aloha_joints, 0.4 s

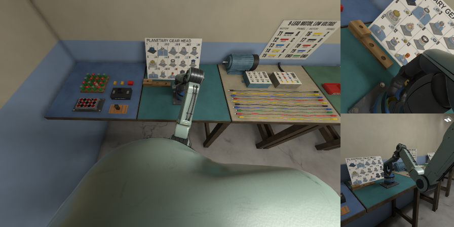R joints 35 24 107 17 -97 -23, 598 -270 1012, 0 -1 -100, 100 -9 0, 0, tips 19 48 146, 34 73 151, 7 55 143, -13 49 71. Torso joints 688. Base. Camera 91 -21 1652, 48 -17 -86, -33 -94 0
[0.611, 0.417, 1.866, 0.303, -1.696, -0.398, 0.00, 0.019, 0.048, 0.146, 0.034, 0.073, 0.151, 0.007, 0.055, 0.143, -0.013, 0.049, 0.071, 0.688, 0.000, 0.000, 0.000]

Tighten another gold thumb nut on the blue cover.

[0.624, 0.421, 1.839, 0.346, -1.693, -0.450, 0.28, 0.017, 0.024, 0.148, 0.031, 0.082, 0.149, 0.008, 0.076, 0.148, -0.013, 0.048, 0.078, 0.687, 0.000, 0.000, 0.000]
